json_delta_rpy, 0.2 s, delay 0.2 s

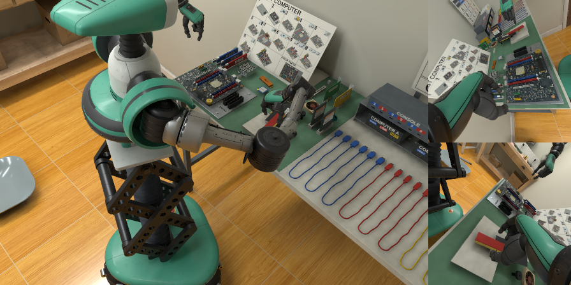R 472 -58 951, 5 1 -100, -35 94 0, 30, tips 15 16 124, 15 78 125, 6 44 74, -10 40 66, -22 39 60. L 354 445 1026, -1 1 -100, -67 74 1, 18, tips 15 -24 125, 15 -72 126, 6 -43 74, -9 -40 66, -21 -40 59. Base. Camera -123 -951 1964, 25 62 -74, 92 -38 -1

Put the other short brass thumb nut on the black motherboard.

{"right": {"position": {"x": -0.1, "y": 0.7, "z": -7.8}}}
